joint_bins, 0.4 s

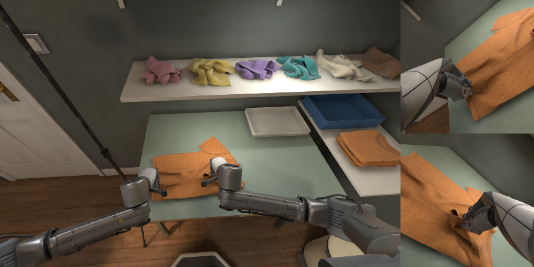R joints 22 34 -70 111 -5 -74 77, 494 -93 843, 0 0 -100, 100 8 0, 0, tips 18 46 134, 26 53 135, 5 50 134, -11 52 131. L joints 14 42 -65 115 -7 -71 78, 467 172 836, 0 0 -100, -100 0 0, 0, tips 17 -44 135, 26 -54 136, 6 -53 136, -11 -51 131. Torso joints 879. Base. Camera 131 -4 1574, 65 -4 -76, -6 -100 0

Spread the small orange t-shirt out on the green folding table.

129 134 130 151 132 111 127 0 128 128 128 128 128 128 128 128 128 128 128 128 125 132 128 142 127 118 127 0 128 128 128 128 128 128 128 128 128 128 128 128 128 128 128 128
